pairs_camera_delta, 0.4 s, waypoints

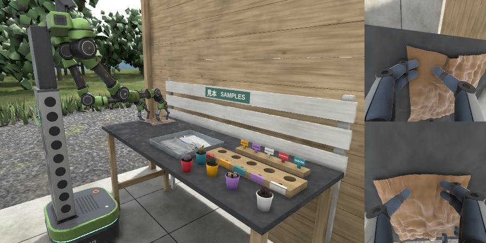R -165 -24 2012, 1 97 25, -80 16 -57, 59, tips 0 -38 145, 12 38 147, -12 38 147. L -333 -29 2118, 21 90 39, 77 -39 50, 29, tips 0 24 146, 12 -22 147, -12 -22 147. Base. Camera 1320, -1 -97 -25

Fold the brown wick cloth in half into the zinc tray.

R: position x=+0 y=+0 z=+0 grip=+1 thumb thumb_x=+0 thumb_y=-1 thumb_z=+0 index index_x=+0 index_y=+0 index_z=+0 middle middle_x=+0 middle_y=+1 middle_z=+0 | L: position x=-6 y=+2 z=-5 rotation rx=-0.1 ry=+0.0 rz=+0.0 grip=+3 index index_x=+0 index_y=-4 index_z=+0 middle middle_x=+0 middle_y=-3 middle_z=+0 | base forward=+0 left=+0 turn_left=+0.0
